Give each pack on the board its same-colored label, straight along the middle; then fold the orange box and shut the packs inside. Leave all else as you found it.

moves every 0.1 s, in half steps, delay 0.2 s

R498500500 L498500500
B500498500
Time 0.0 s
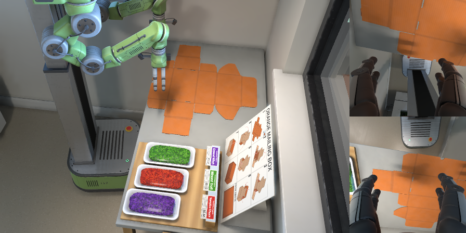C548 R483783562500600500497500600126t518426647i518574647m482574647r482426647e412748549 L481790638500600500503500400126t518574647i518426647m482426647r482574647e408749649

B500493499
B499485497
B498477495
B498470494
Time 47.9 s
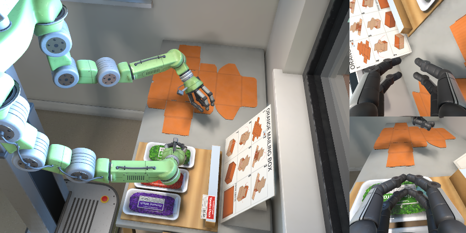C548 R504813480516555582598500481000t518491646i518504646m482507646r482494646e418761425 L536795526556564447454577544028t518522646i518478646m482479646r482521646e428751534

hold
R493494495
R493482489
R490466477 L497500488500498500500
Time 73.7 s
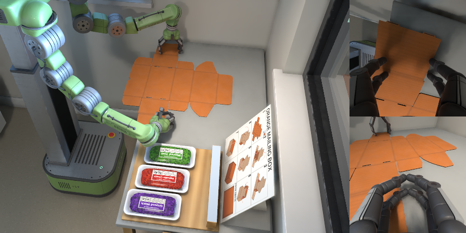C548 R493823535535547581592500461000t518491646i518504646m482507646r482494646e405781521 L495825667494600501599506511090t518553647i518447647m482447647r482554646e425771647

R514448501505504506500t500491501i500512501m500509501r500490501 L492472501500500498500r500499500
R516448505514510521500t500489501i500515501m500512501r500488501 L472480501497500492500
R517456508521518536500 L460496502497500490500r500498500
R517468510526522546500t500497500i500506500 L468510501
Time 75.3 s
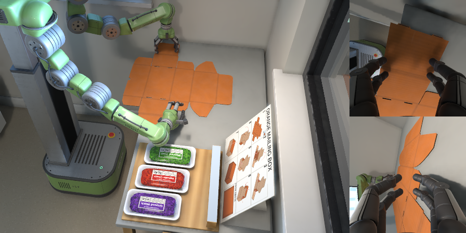C548 R506816542537529588514592464023t518480647i518519647m482519647r482481647e417771518 L490824667500600500599500511090t518553647i518447647m482447647r482553646e417773646

L498498500500500498500
R498498500
hold
R500500502 L500502502
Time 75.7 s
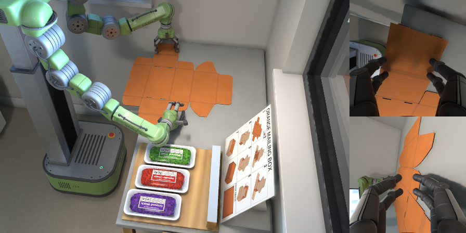C548 R506816542538529588514592464023t518480647i518519647m482519647r482481647e417771518 L490824667500600500599500511090t518553647i518447647m482447647r482553646e416773646

R502504504498496502500 L505508506
R503508506498494502500 L505510508500500498500
R504506504498494502500 L503506506499500492500
R500506504498494502500 L498500502499500484500
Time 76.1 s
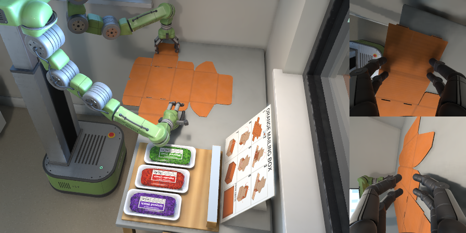C548 R507817543535529589514592464023t518480647i518519647m482519647r482481647e419770518 L491825668500600500599500511090t518553647i518447647m482447647r482553646e417774646

R500500502 L494498501498502480500
L492498501496502478500
L492500503496500476500i500503501
L492502503496500476500
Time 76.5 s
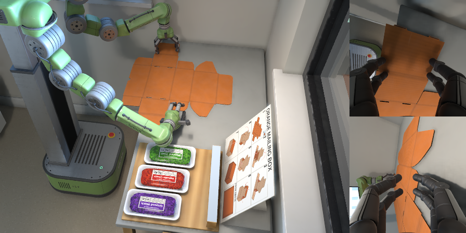C548 R507818543533530590514592464023t518480647i518519647m482519647r482481647e422769517 L491824668512599499599488510092t518553647i518445646m482446647r482553646e411776645

L490502501496500478500
L492502501496500480500i500504501
R501498508
R502498520 Li500504501
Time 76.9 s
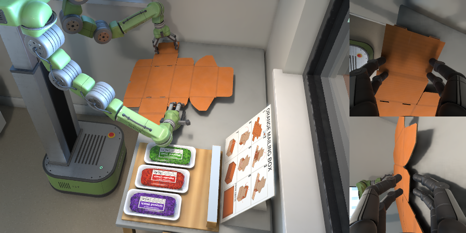C548 R507818543533530589514592464023t518480647i518519647m482519647r482481647e422769517 L490823668525597496596475511092t518553647i518446646m482447647r482553646e404780644

R504500540
R507500554
R507498560 Li500504501
R508498562
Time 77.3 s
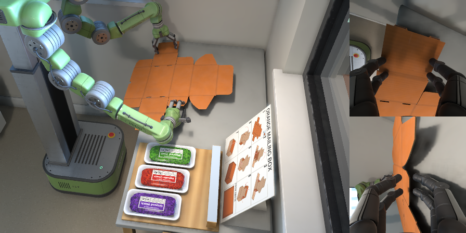C548 R508818550533531589514592464023t518480647i518519647m482519647r482481647e421770520 L490823668527596496596474511092t518553647i518446646m482447646r482553646e403780644

R506500562 Li500505501
R505498552
R501500530 Li500505502
R501498510
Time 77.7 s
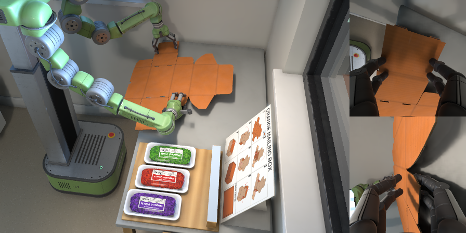C548 R510818562532531589514592463023t518480647i518519647m482519647r482481647e420772526 L490823668527596496596474512092t518553647i518446646m482447646r482553646e403780644

Li500506502
hold
Li500506501
Rt500502500i500498500m500498500r500502500
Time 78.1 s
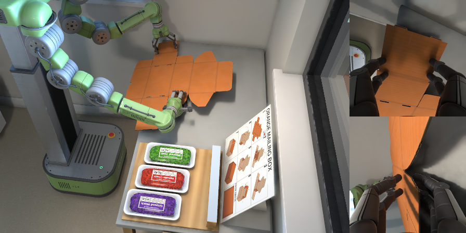C548 R510818563533531589514592464023t518480647i518519647m482519647r482481647e420772526 L490823668527596496596474511091t518553647i518446647m482447647r482553646e403780644

Rt500505500i500495500m500494500r500506500
Rt500505500i500495500
Rt500505500i500495500m500494500r500506500 Li500506501
Rt500505500i500495500m500494500r500506500
Rt500505500i500495500m500494500r500506500 Li500507500
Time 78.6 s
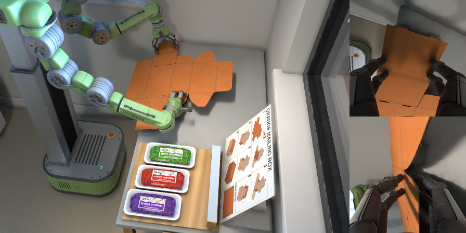C548 R510818563533530589514592464012t518486647i518514647m482514647r482487647e420772526 L490823668527596496596474512091t518553647i518446647m482447647r482553646e403780644

Rt500505500i500495500m500494500r500506500
Rt500505500i500494500m500494500r500506500
Rt500505500i500499499m500499499r500501499
Rt500506497i500489495m500488494r500512494
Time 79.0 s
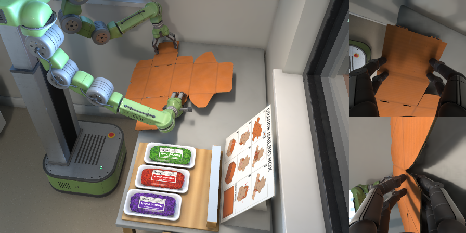C548 R510818563533530589514592464002t518492647i518510648m482508648r482491648e420772526 L490823668527596496596474511091t518553647i518447646m482447646r482553646e403780644

Rt500514491i500476486m500475485r500525485
Rt500522486i500465478m500465477r500535477
hold
Ri500468479
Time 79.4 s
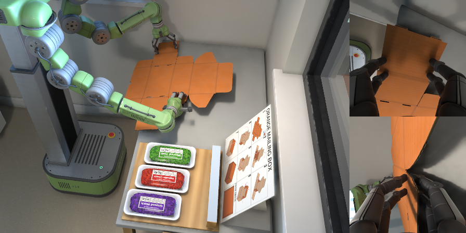C548 R510818563533530589514592464000t518494645i518507646m482507646r482493646e420772526 L490823668527596496596474512091t518553647i518447646m482447646r482553646e403780644

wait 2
R500498500498496496500 L502508500500502502500i500507501
R500498500495492492500 L504510500503502508500
R500500500495488490500 L506512499503500514500
R500502498495488490500 L506512499501500514500
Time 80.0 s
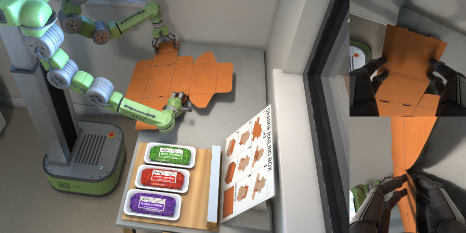C548 R510818563532531590516592463000t518495645i518507646m482506646r482493646e421771526 L490823668525597496596476511090t518553647i518447646m482447646r482553646e405779644

R500500498493488491500 L504512500501500514500r500500501
R498498500493488489500 L504512498503500514500i500506502m500501501
R498498500493488489500 L504512498503500514500
R496502498493488489500 L504512500501502514500
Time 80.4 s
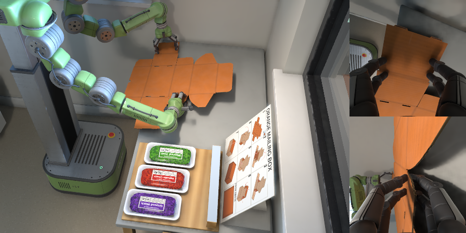C548 R510818563527532591524589462000t519495645i518508646m482505646r482492647e424770525 L491824668513599498599487511090t518553647i518447646m482447646r482553646e411776646

R496500498493488487500 L502512500501500514500
R496500500495488486500t500518489m500470479r500536476 L502514500501500514500m500501500
R496500500495488486500 L500518498i500506500
R494502499495488484500 L498522498r500501500
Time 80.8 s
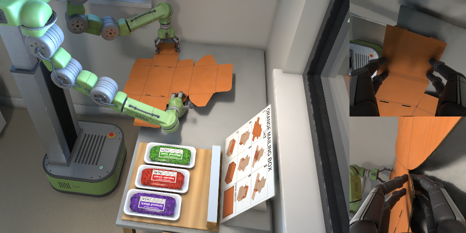C548 R510818563525533591532586460000t519496644i518509646m482504646r482491648e425770525 L491825668504600499599496511090t518553647i518447647m482447647r482552647e416774646

R494500501493486485500i500466480m500472480r500538475 L496522498500500500500r500502500
R494502501493486487500 Lm500501500
R496502500495490490500 Lr500502500
Rt499517490m500473481r500539473
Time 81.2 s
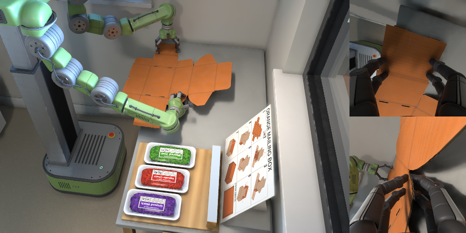C548 R509818563523533592543581460000t519497644i518509645m482503646r482489648e426770525 L492825668500600500599500510091t518553647i518447647m482447646r482552646e419773647

hold
Lr500503501
R496498502495492494500
R488490503492486479500
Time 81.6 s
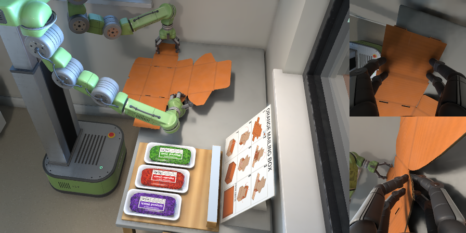C548 R509819563522533592545580460000t519497644i518509645m482503646r482489648e426770525 L492825668500600500599500510091t518553647i518446646m482447646r482552646e419773647

R482482504489480463500 Li500507501
R474478506486478453500t500516491i500466481r500540472
R472478507485476451500 Lm500501501r500504500
R470482507485476449500
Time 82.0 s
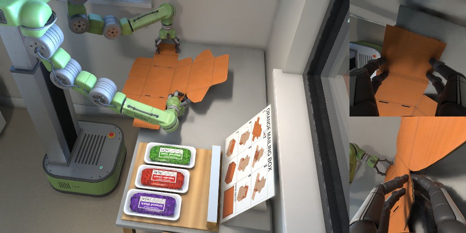C548 R507816563522533592560569460000t519497644i518510645m482503646r482489648e423771525 L492825668500600500600500510091t518553647i518446646m482447646r482552647e418773647

R470486507485476451500t499515492r500541471 Lr500504500
R469490509485476451500 Li500507501m500501501
R467490509485474451500r500542468 Lr500504500
R467494509485476451500
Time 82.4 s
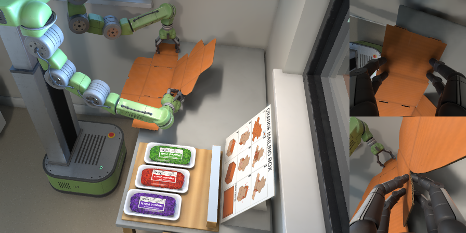C548 R501812564523532592586537465000t519498644i518510646m482503646r482490648e414776528 L492825668500600500600500509091t518553647i518447646m482447646r482552646e419773647

R467498509483476451500 Li500507501r500504500
R467502511484478453500
R467506511482478453500t499514493m500471480
R467510511480478454500
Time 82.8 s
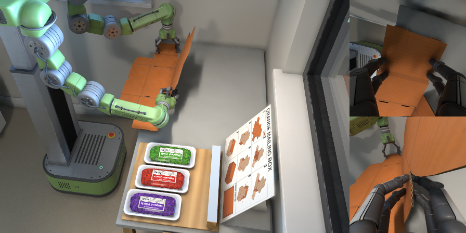C548 R494810565522531592597502476000t519498643i518510646m482504646r482491648e408780529 L492825668500600500600500509090t518553647i518447646m482447646r482553646e419773647

R467510511478478454500m500470478 Lr500504501
R469512511474478456500
R473514513468480461500
R475516512464480463500m500468477r500539471 Lr500504500
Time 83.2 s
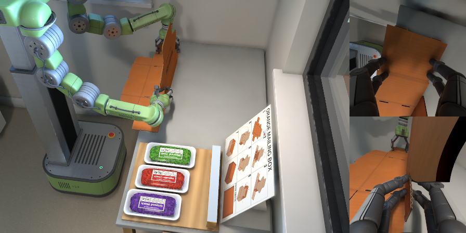C548 R488811565521534592594469491000t519497644i518510646m482505647r482493647e402783531 L491825668500600500600500510090t518553647i518448647m482447647r482553647e419773647

R479516512462478463500
R483518512465478467500t500514493i500467481m500466476r500537471
R485522509465482471500 Li500505501m500499501
R489520509467484473500
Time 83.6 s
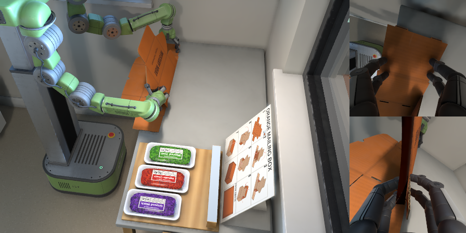C548 R483813567517546587582444513000t519496644i518508645m482507647r482494647e398784533 L491825668500600500599500510089t518553647i518448647m482448647r482554647e419773647

R491516509470486477500
R497512506477494486500t499517491i500470482m500465475r500536472 Li500505501r500502500
R501508506486500495500 Lm500498501
Li500505501
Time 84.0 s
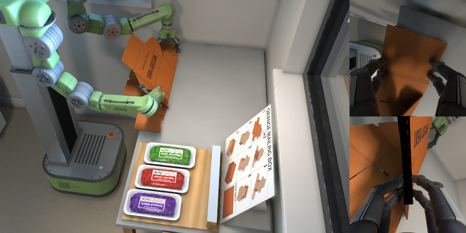C548 R480816567516555582570435530000t518495645i518507645m482507647r482494647e396785534 L491825668500600500599500511090t518553647i518448647m482448647r482554647e419773647

Li500504501m500498500
R502506504494508503500t500513494i500477489m500472483r500529481 Lr500502500
R508500503503516514500t500505498i500492497m500490495r500511495
R516494501513524529500t500499500i500500501m500501500r500499500
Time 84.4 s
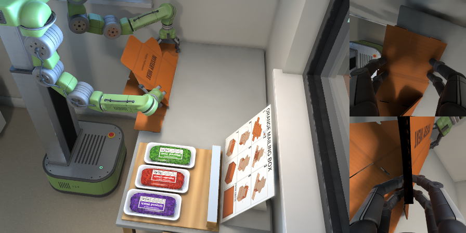C548 R480816567516555582570435530000t518494645i518507645m482507647r482494647e396785534 L492825668500600500599500511090t518553647i518447647m482447647r482554647e419773647

R524488500519528536500i500501500m500501500r500499500 Li500504500
R526488500522528538500t500499499i500502500m500501499r500499499 Lr500501500
R528490499524528540500t500499499i500503499m500502499r500499499 Lm500498500
R528492499524526542500t500495500i500506500m500507500r500494499
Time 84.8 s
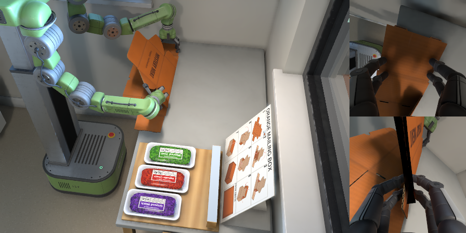C548 R484813566517546587586449510001t518492646i518509645m482509648r482491648e399784532 L492825668500600500599500511090t518553647i518447647m482447646r482553647e419773647

R528492499524524542500t500489501i500511501m500511500r500489499
R528492499522522542500t500491501m500509500r500491500
R530494497518522545500i500508501 Li500505501m500499501
R532496497512520547500i500505501e529490491
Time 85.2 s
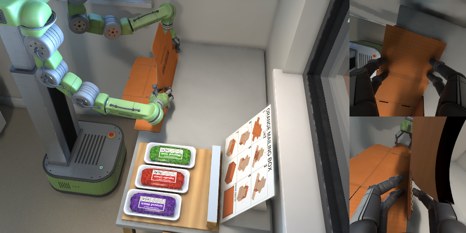C548 R489812566519535592597477489021t518482646i518519646m482518647r482483646e404782530 L492826668500600500599500511091t518553647i518446646m482446646r482553646e419773647

R532498497511518549500e531488493
R531500493508518547500
R522502480508516539500i500499500
R513502465505512528500i500498500m500499500 Li500506501
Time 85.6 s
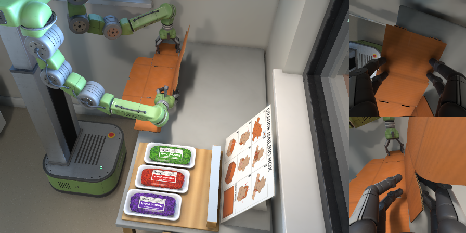C548 R495811565519534592597508477027t518481646i518523647m482520647r482481647e409780529 L492825668500600500599500511091t518553647i518447646m482447646r482553646e419774647

R503502445504508518500 L494520499
R498500434501504510500
R493502426501502506500
R494500430500502504500 Lm500499501
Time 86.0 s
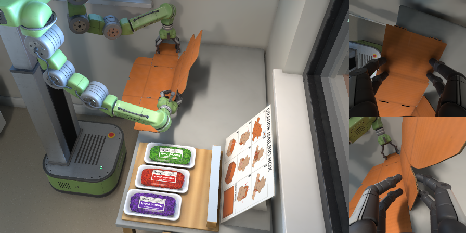C548 R497812554520534592591527470025t518481646i518522647m482519647r482481647e414776524 L492825668500600500599500511091t518553647i518447646m482447646r482553646e419773647

R496502454i500498500
Ri500497500
Lm500499501
hold
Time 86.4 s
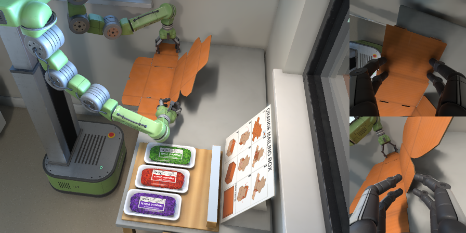C548 R496812544520534592591529469024t518481646i518520647m482519647r482481647e415774519 L492825668500600500599500511090t518553647i518447647m482447647r482553646e419773647

Lr500501501
hold
hold
R502500504
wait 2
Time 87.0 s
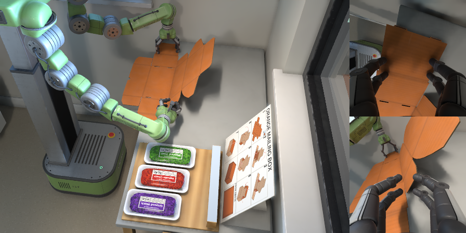C548 R496812545520534592591529469022t518481646i518519647m482519647r482481647e416774519 L492825668500600500599500511090t518553647i518447647m482447647r482553647e419774647

hold
L496520498
L500520498r500501500 B498500500
L504522498m500499500 B496500500
L508522499 B493499500
L512520499 B491499500
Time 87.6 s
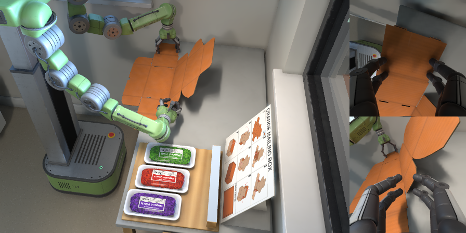C548 R496812545520534592591529469022t518481646i518519647m482519647r482481647e415774519 L492825668500600500599500511090t518553647i518447647m482446647r482553647e419773647

L516520499m500501500 B490499500
R500500502 L518520498 B488499500
L522520500 B486498500
L526520500m500501501 B485498500
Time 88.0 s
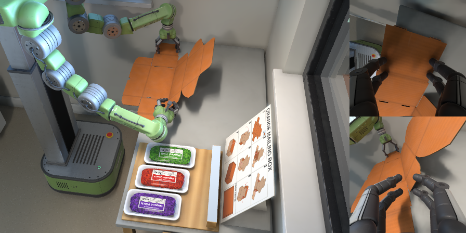C548 R492812545520534592591529469022t518481646i518519647m482519647r482481647e411774520 L492825668500600500599500511090t518553647i518447646m482446646r482553646e419772648

L526520498 B485498500
L528520497r500502501 B484499500
L528520499i500504501 B483498500
L528520499 B483498500
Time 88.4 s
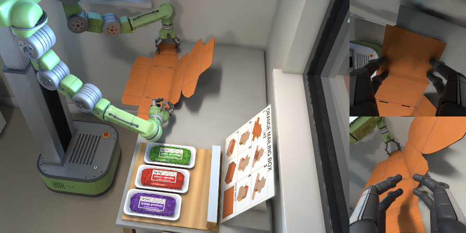C548 R486812545520534592591529469022t518481646i518519647m482519647r482481647e405774520 L492825668500600500599500511090t518553647i518448646m482447646r482553646e418770649

L526520500 B484498500
L526520500 B484499500
L524522500i500503501r500501500 B485499500
L522522500i500503501 B486498500
